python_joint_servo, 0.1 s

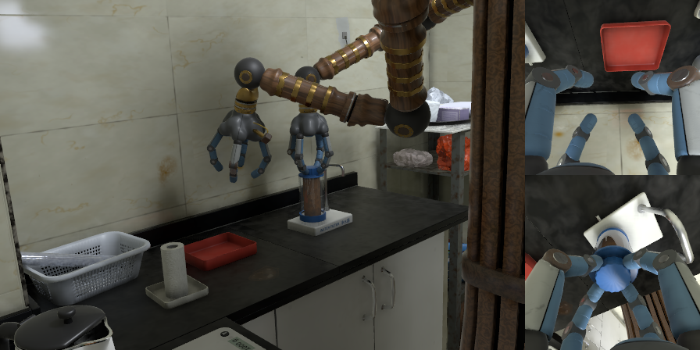R joints 20 82 -114 88 82 -66 -130, 671 -18 209, 0 0 -100, -93 -36 0, 46, tips 0 -33 179, 35 0 179, 1 33 179, -31 0 178. L joints -64 40 91 120 -31 -97 -85, 632 278 259, 32 2 -95, -72 66 -23, 81, tips 0 50 178, 50 0 178, 0 -50 178, -50 0 178. Torso joints 562. Camera -609 978 551, 83 -52 -22, -54 -84 -6
right.servo_j([0.356, 1.435, -1.994, 1.541, 1.432, -1.145, -2.270])
right.gripper.move(0.046)
right.move_thumb(0.000, -0.033, 0.179)
right.move_index(0.035, 0.000, 0.179)
right.move_middle(0.001, 0.033, 0.179)
right.move_ring(-0.031, 0.000, 0.178)
left.servo_j([-1.111, 0.697, 1.586, 2.087, -0.535, -1.697, -1.479])
left.gripper.move(0.081)
left.move_thumb(0.000, 0.050, 0.178)
left.move_index(0.050, 0.000, 0.178)
left.move_middle(0.000, -0.050, 0.178)
left.move_ring(-0.050, 0.000, 0.178)
torso.move(0.562)

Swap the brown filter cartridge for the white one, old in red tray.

right.servo_j([0.353, 1.446, -2.007, 1.539, 1.445, -1.133, -2.435])
right.gripper.move(0.047)
right.move_thumb(0.000, -0.034, 0.179)
right.move_index(0.036, 0.000, 0.179)
right.move_middle(0.001, 0.034, 0.179)
right.move_ring(-0.032, 0.000, 0.179)
left.servo_j([-1.111, 0.697, 1.586, 2.086, -0.535, -1.696, -1.478])
left.move_index(0.051, 0.000, 0.179)
left.move_middle(0.000, -0.051, 0.179)
left.move_ring(-0.051, 0.000, 0.179)
